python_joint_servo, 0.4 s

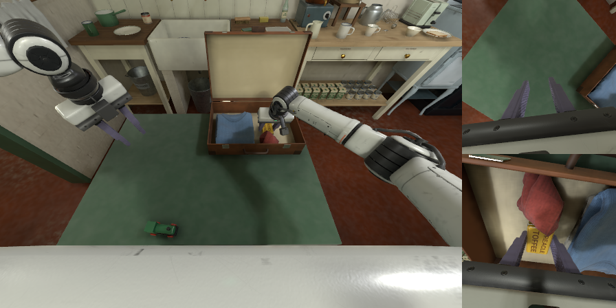R joints 62 23 -70 65 -133 68 43, 662 -170 29, 41 0 -91, 1 100 0, 52. L joints 120 61 -121 112 94 -74 97, 463 303 201, 18 0 -98, 75 -65 14, 45. Torso joints 402. Base. Head 0 55. Camera 142 0 560, 57 0 -82, 0 -100 0
right.servo_j([1.080, 0.393, -1.221, 1.131, -2.319, 1.182, 0.744])
right.gripper.move(0.052)
left.servo_j([2.093, 1.067, -2.113, 1.955, 1.640, -1.290, 1.697])
left.gripper.move(0.045)
torso.move(0.402)
base.move(0.000, 0.000, 0.000)
head.move(0.000, 0.960)

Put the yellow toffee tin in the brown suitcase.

right.servo_j([1.077, 0.393, -1.222, 1.133, -2.321, 1.183, 0.747])
right.gripper.move(0.049)
